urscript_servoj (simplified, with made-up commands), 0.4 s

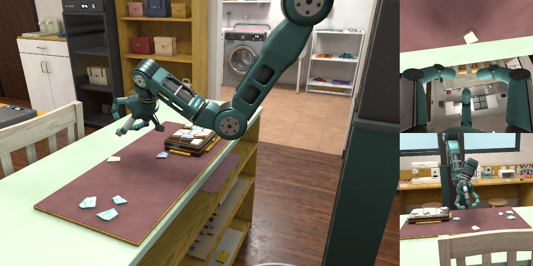R joints -16 22 103 -33 -109 -45, 598 78 128, 71 11 -69, 34 81 48, 44, tips 0 -31 137, 26 15 136, -26 15 136. Torso joints 648. Base. Camera -40 799 506, 40 -83 -40, -90 -44 0
servoj([-0.2820, 0.3805, 1.8055, -0.5678, -1.9017, -0.7776])
rq_move(179)
set_thumb([0.000, -0.031, 0.137])
set_index([0.026, 0.015, 0.136])
set_middle([-0.026, 0.015, 0.136])
set_torso([0.648])
set_base([0.000, 0.000, 0.0000])

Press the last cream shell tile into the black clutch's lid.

servoj([-0.3187, 0.7049, 1.3258, -0.7085, -1.9881, -1.2663])
rq_move(180)
set_index([0.026, 0.014, 0.137])
set_base([0.000, 0.000, -0.0002])
